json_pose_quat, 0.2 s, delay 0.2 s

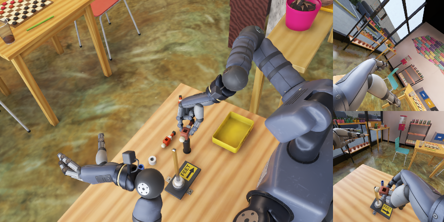R 381 47 300, -3 53 -85, 100 9 2, 9, tips 15 28 124, 15 61 126, 7 45 63, -10 42 56, -22 42 51. L 556 299 401, 89 -44 -4, -44 -90 2, 96, tips 15 12 123, 21 -106 124, 4 -106 125, -13 -107 122, -28 -104 102. Camera 53 530 1082, 41 -50 -76, -84 -54 -10
{"right": {"position": [0.381, 0.047, 0.300], "rotation": [0.198, -0.645, -0.712, -0.192], "gripper": 0.009, "thumb": [0.015, 0.028, 0.124], "index": [0.015, 0.061, 0.126], "middle": [0.007, 0.045, 0.063], "ring": [-0.010, 0.042, 0.056], "little": [-0.022, 0.042, 0.051]}, "left": {"position": [0.556, 0.299, 0.401], "rotation": [0.164, 0.704, -0.158, 0.672], "gripper": 0.096, "thumb": [0.015, 0.012, 0.123], "index": [0.021, -0.106, 0.124], "middle": [0.004, -0.106, 0.125], "ring": [-0.013, -0.107, 0.122], "little": [-0.028, -0.104, 0.102]}}

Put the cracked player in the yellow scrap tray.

{"right": {"position": [0.358, -0.047, 0.266], "rotation": [0.188, -0.552, -0.799, -0.150], "gripper": 0.000, "thumb": [0.016, 0.046, 0.119], "index": [0.019, 0.040, 0.118], "middle": [0.007, 0.045, 0.062], "little": [-0.021, 0.041, 0.052]}, "left": {"position": [0.556, 0.298, 0.401], "rotation": [0.164, 0.705, -0.158, 0.672]}}
